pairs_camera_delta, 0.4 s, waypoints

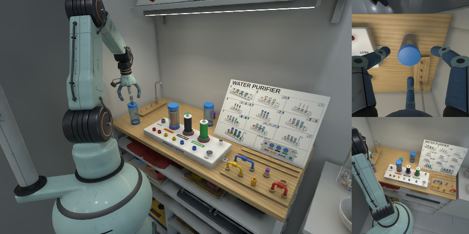R -258 -103 1119, 5 87 49, -32 -45 83, 90, tips 0 -53 146, 46 27 146, -46 27 146. Base. Camera 591, -5 -88 -48

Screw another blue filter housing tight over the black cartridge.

position x=+4 y=+26 z=+13 rotation rx=-0.5 ry=+0.1 rz=-0.1 grip=-16 thumb thumb_x=+0 thumb_y=+10 thumb_z=+0 index index_x=-8 index_y=-4 index_z=+0 middle middle_x=+7 middle_y=-4 middle_z=+0 | base forward=+0 left=+0 turn_left=+0.0
